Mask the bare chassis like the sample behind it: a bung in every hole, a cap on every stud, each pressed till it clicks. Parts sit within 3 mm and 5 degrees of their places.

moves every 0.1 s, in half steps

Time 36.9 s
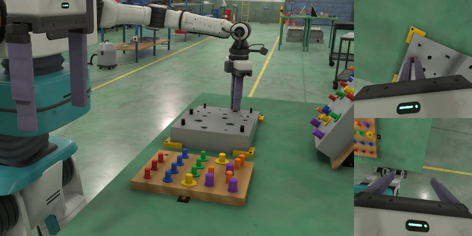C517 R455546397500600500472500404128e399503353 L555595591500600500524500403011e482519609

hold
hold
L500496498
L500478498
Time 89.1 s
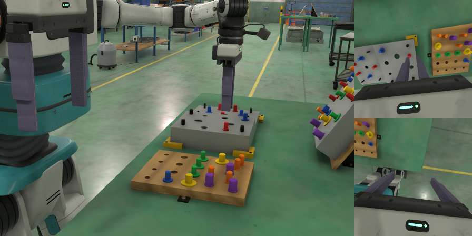C517 R455546397500600500472500404128e399503353 L534574512500600500472501404023e506519580

L443510417
L446514416
L446516416
L445516418
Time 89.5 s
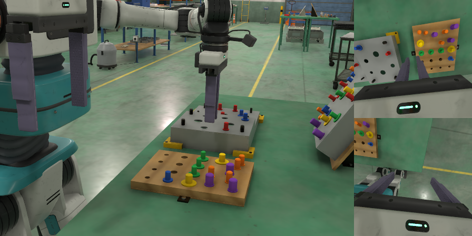C517 R455546397500600500472500404128e399503353 L522577493500600501472501404023e511521566

L445518418
L447520418
L447522418
L447526418
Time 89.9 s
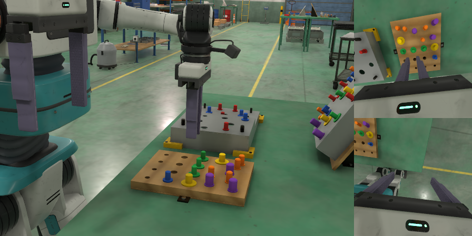C517 R455546397500600500472500404128e399503353 L510581475500600501472501404023e514524549

L447528420
L451528429
L459528439
L472526456
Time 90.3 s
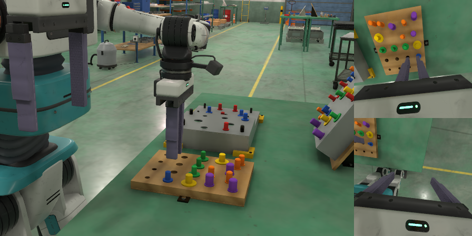C517 R455546397500600500472500404128e399503353 L500587459500600501472501404023e512527532

L483522474
L492512488
hold
hold
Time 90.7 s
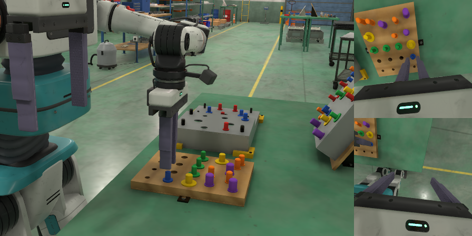C517 R455546397500600500472500404128e399503353 L497590455500600500472500404023e511528529

hold
L500520500
L500538500
L502536500
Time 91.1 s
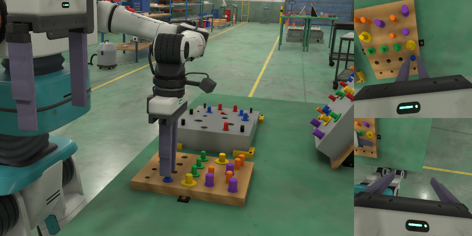C517 R455546397500600500472500404128e399503353 L497596455500600500472500404023e511530529

L502522500500500500477
L500512500
hold
L500502498
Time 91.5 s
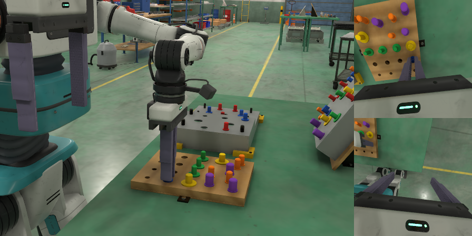C517 R455546397500600500472500404128e399503353 L497598455500600500472500404010e510532529

hold
L500500500
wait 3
L500482500
L501462504
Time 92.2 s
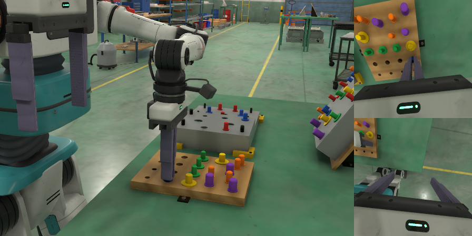C517 R455546397500600500472500404128e399503353 L497597455500600500472500404007e510531529

L507448526
L514442550
L522448574
L525460589
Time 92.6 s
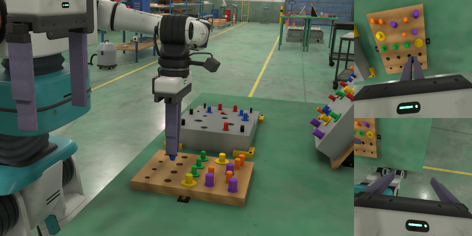C517 R455546397500600500472500404128e399503353 L500585465500600499472500404007e513525539

L527470597
L529476600
L528482602
L528484602
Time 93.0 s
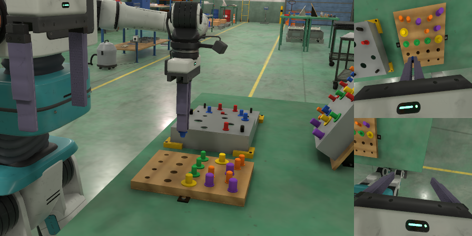C517 R455546397500600500472500404128e399503353 L507579487500600499472499404007e512523562

L528488602
L528492602
L530494602
L530494602
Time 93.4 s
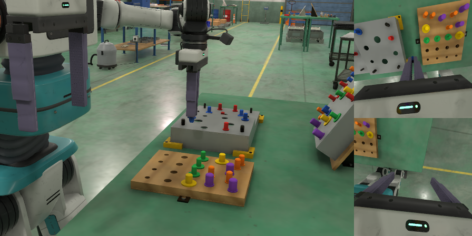C517 R455546397500600500472500404128e399503353 L513577510500600499472499404007e504521584

L528498602
L528500602
L530502602
L531506600
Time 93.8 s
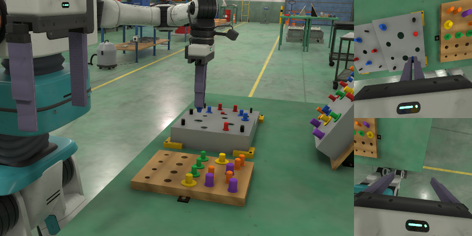C517 R455546397500600500472500404128e399503353 L519577533500600499471499404007e490519601

L527510591
L523512578
L517514557
L511516535
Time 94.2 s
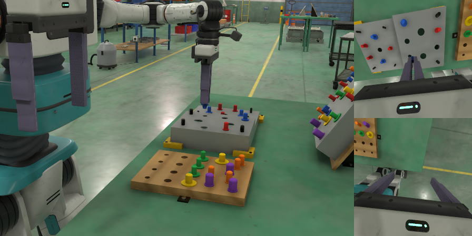C517 R455546397500600500472500404128e399503353 L524579550500600500472500404007e480518610

L505512517
hold
hold
hold
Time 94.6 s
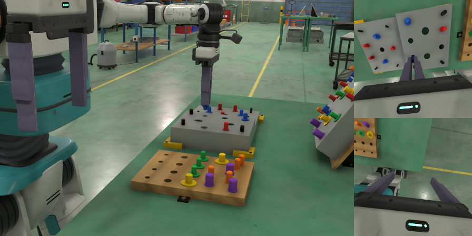C517 R455546397500600500472500404128e399503353 L525581552500600500472500404009e479518611

L500512498
L500524498
L500526500
L500524500
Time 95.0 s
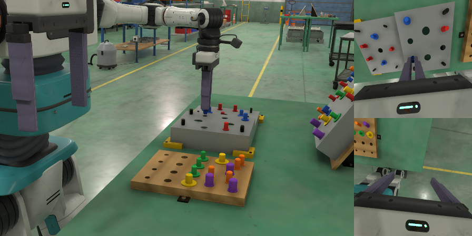C517 R455546397500600500472500404128e399503353 L525585552500600500472500404010e479519611

L500524500
L500524500
L500526500
L500528500
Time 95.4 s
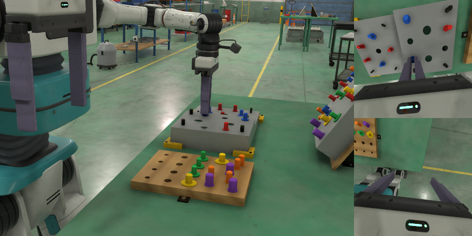C517 R455546397500600500472500404128e399503353 L525588552500600500472500404011e479519611

L500522500
L500522500
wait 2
L500512500
L500502500500500502512
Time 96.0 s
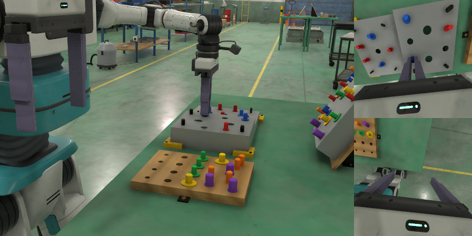C517 R455546397500600500472500404128e399503353 L525589552500600500472500404011e479520611

L500500500
hold
hold
L500498500
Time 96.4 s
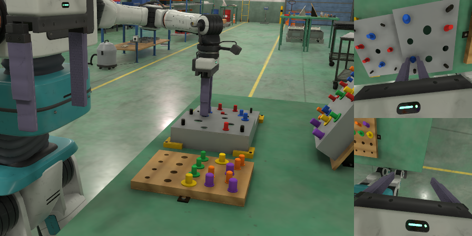C517 R455546397500600500472500404128e399503353 L525589552500600500472500404023e479520611

L500482500
L499464496
L498452479
L496448458e528490483
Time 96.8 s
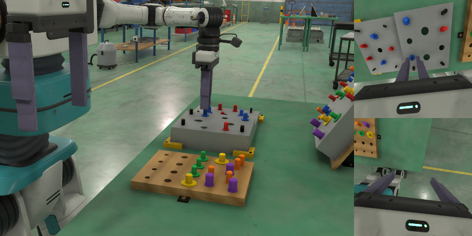C517 R455546397500600500472500404128e399503353 L525582550500600500472500404023e480519610

L495456434e548492465
L493472415500500500500
L490490406
L491500404
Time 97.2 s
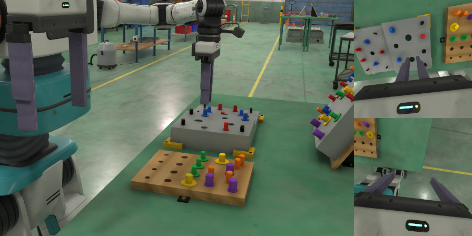C517 R455546397500600500472500404128e399503353 L523575533500600500472500404023e492519600

L493506405
L492512407
L490518406
L490522406
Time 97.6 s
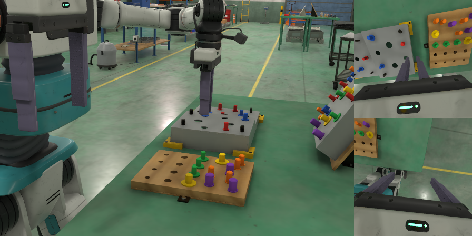C517 R455546397500600500472500404128e399503353 L521578512500600500472500404023e504522583

L492526409
L491532413e528514422
L493536423e520514431
L495538436e513516446
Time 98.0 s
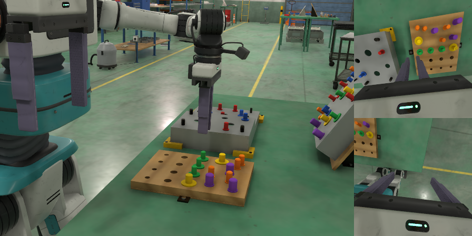C517 R455546397500600500472500404128e399503353 L520584492500600501472501404023e511525566

L496536458
L498528477
L500516492
hold
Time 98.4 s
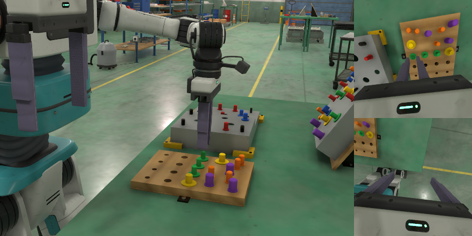C517 R455546397500600500472500404128e399503353 L519590486500600500472500404023e512528561

hold
hold
L500520500
L500538500
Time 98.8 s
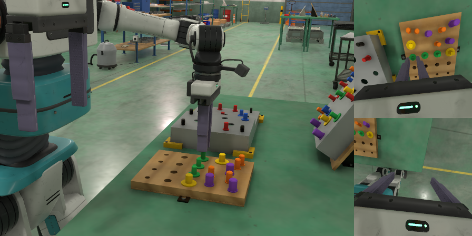C517 R455546397500600500472500404128e399503353 L519594486500600500472500404023e511528561

L500534502
L500522500500500500477
L500512500
L500506500
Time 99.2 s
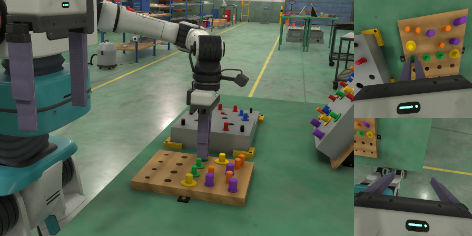C517 R455546397500600500472500404128e399503353 L519598486500600500472500404011e511531561

hold
hold
hold
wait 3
L500484500
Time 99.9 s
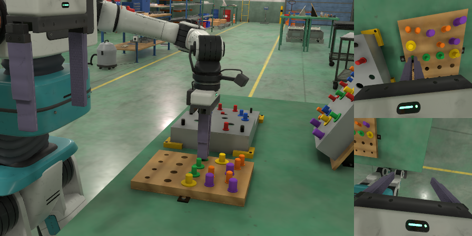C517 R455546397500600500472500404128e399503353 L519598486500600500472500404007e511531561

L501464504
L507448524
L513444547
L520450571500496500500
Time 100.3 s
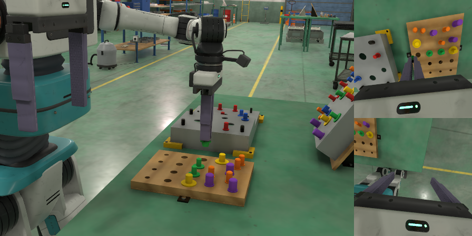C517 R455546397500600500472500404128e399503353 L521586494500600499472500404007e511526566

L523462588500492500500
L525472597502492500500
L527480599502492500500
L527486599502490502500
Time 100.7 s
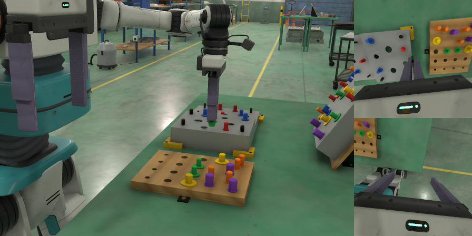C517 R455546397500600500472500404128e399503353 L527580515500600499479500402007e504522584

L527490599502490500500
L527492599502492500500
L526496601500492500500
L526500601500490500500
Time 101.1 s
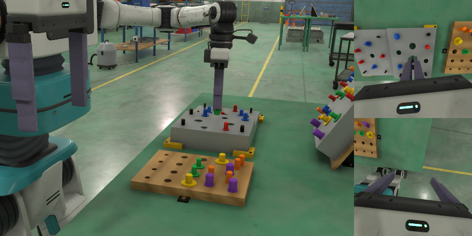C517 R455546397500600500472500404128e399503353 L533579538500600499485499401007e493520599

L529500600502490500500
L529502600502492500500
L527506599502492498500
L527512599500490498500
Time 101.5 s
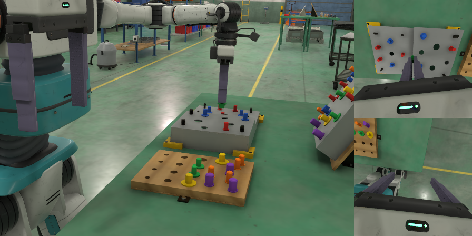C517 R455546397500600500472500404128e399503353 L539580560500600500492500400007e483519608

L527514597500492498500
L525518589502492500500
L521524576502494500500
L514526552
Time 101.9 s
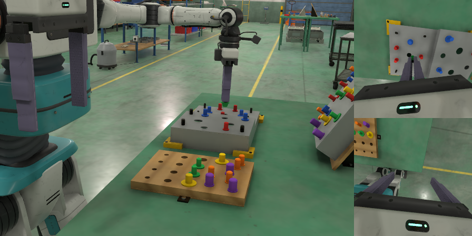C517 R455546397500600500472500404128e399503353 L544585578499600500497500400007e477518612

L508524530
L504514513
hold
hold
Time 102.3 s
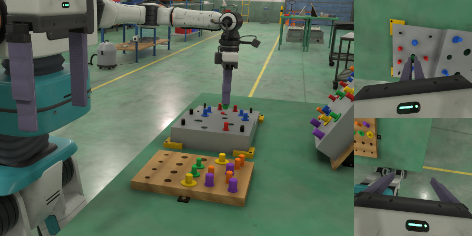C517 R455546397500600500472500404128e399503353 L544587581500600500497500400008e476518612

hold
L500512498
L500522498
L500526500
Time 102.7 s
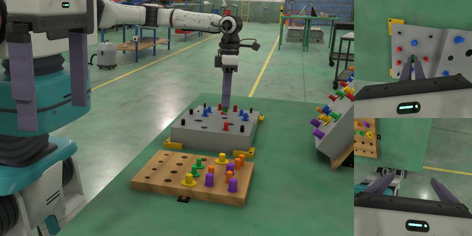C517 R455546397500600500472500404128e399503353 L544590580500600500497500400010e477519612

L500524502
L500524500
L500524500
L500528500
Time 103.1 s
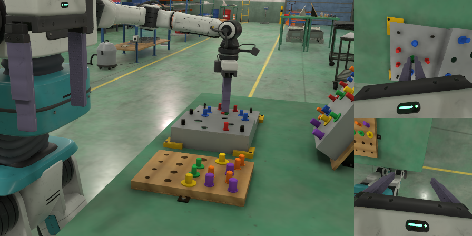C517 R455546397500600500472500404128e399503353 L544594580500600500497500400011e477520612

L500530500500500500500e500498500
hold
hold
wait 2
L500510500
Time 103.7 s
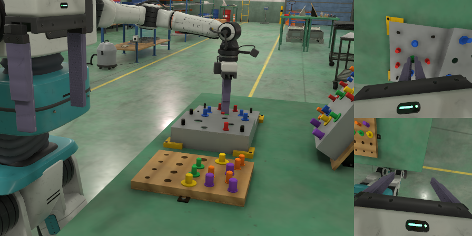C517 R455546397500600500472500404128e399503353 L544595580501600500497500400011e477519612

L500502500500500502512
L500500500
hold
hold
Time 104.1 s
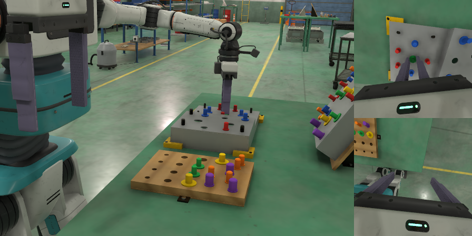C517 R455546397500600500472500404128e399503353 L544595580500600500497500400023e477519612

L500498500
L500482500
L499464494
L493452474
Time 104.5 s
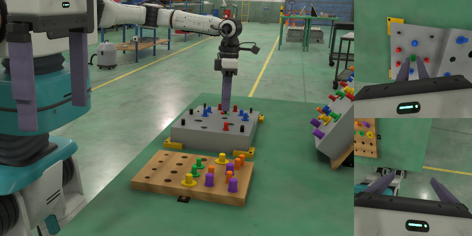C517 R455546397500600500472500404128e399503353 L544591580500600500497500400023e477518612

L486448450
L479458424500504500500
L475472409500506500500
L475482403500508500500
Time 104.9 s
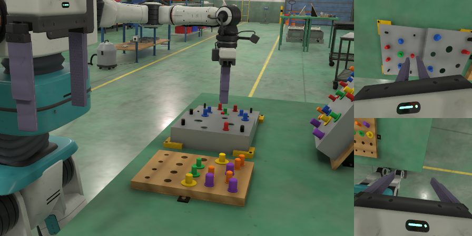C517 R455546397500600500472500404128e399503353 L540582565500600500495500400023e480518610

L473488401500508502500
L471494400500508502500e544500466
L473498401500508500500e544500462
L473500401498508500500e546512454
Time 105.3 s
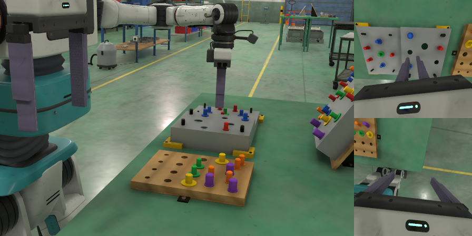C517 R455546397500600500472500404128e399503353 L534580543501600501489501401023e489519603

L473502401498508502500e547514448
L473506401500508502500e548508444
L473506401500508500500e547508438
L471508400498508500500
